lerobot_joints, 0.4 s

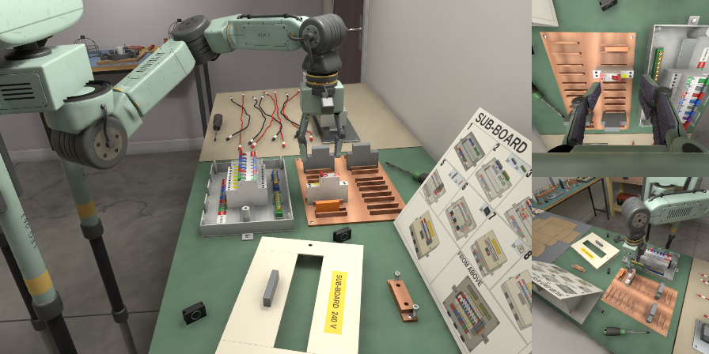R joints -58 112 82 101 -114 -94 -136, 704 30 140, -2 0 -100, -100 0 2, 62. Torso joints 616. Base. Camera 587 -812 527, -1 88 -47, 100 -3 -6
{"j1.pos": -57.7, "j2.pos": 111.8, "j3.pos": 82.1, "j4.pos": 101.0, "j5.pos": -113.5, "j6.pos": -93.9, "j7.pos": -135.8, "grip.pos": 52, "t1.pos": 616.0, "forward.pos": 0.0, "left.pos": 0.0, "turn_left.pos": 0.0}

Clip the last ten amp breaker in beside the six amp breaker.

{"j1.pos": -55.4, "j2.pos": 109.9, "j3.pos": 84.6, "j4.pos": 99.0, "j5.pos": -110.5, "j6.pos": -92.3, "j7.pos": -135.1, "grip.pos": 52, "t1.pos": 616.2, "forward.pos": 0.0, "left.pos": 0.0, "turn_left.pos": 0.0}
